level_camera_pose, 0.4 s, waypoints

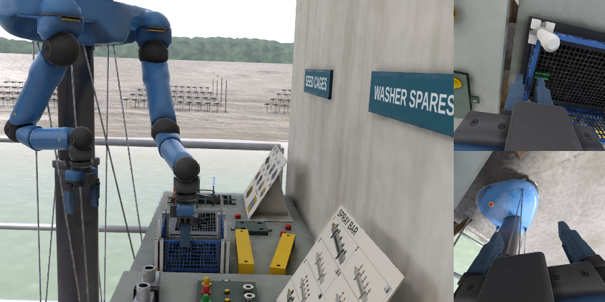R -453 464 1520, 0 100 0, -55 0 -84, 94. L -108 527 1399, 0 100 0, -5 0 100, 22. Base. Camera 1459, 1 17 99, 100 -4 0
R387616630500600500445500416094 L473632600500600500495500600022 B500500500

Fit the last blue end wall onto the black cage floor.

L476620613500600500488500599022
